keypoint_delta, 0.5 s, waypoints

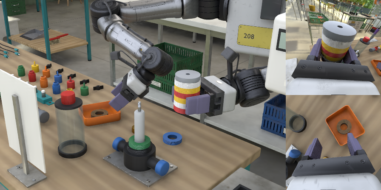R -79 496 1064, -71 71 1, 1 0 100, 72. L 91 353 754, -93 0 -38, -38 0 93, 56. Base. Camera 582, 0 41 91, 100 0 0

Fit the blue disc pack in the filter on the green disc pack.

R660535454559469404455470373 L500500500502499496499499504 B500500500
